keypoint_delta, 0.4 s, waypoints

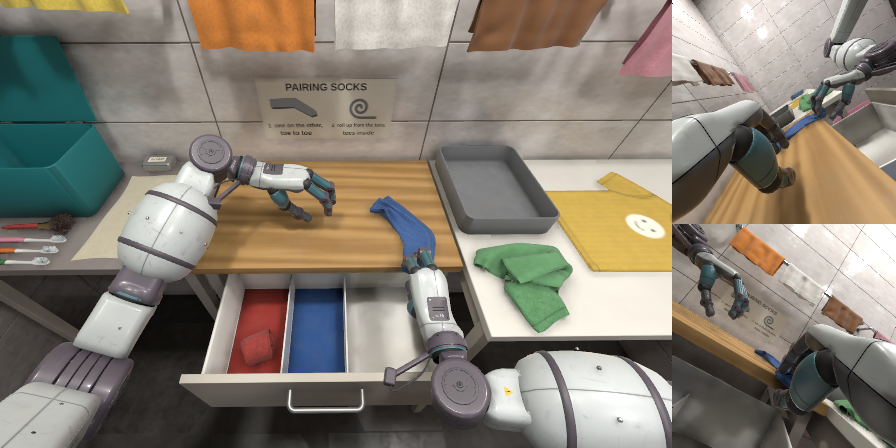R 165 566 359, 0 64 77, 0 -77 64, 30, tips 22 34 153, 30 83 154, 6 85 154. L -47 510 499, 50 87 0, -87 50 0, 36, tips 21 -30 153, 30 -86 154, 6 -86 154. Base. Head 0 48. Camera 1409, 0 74 67, 100 0 0

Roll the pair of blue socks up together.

R500500501500488512500496500t500503500i500495500m500494500 L501501499496502501503497501t500500500i500500500m500500500 B499500500 E500499
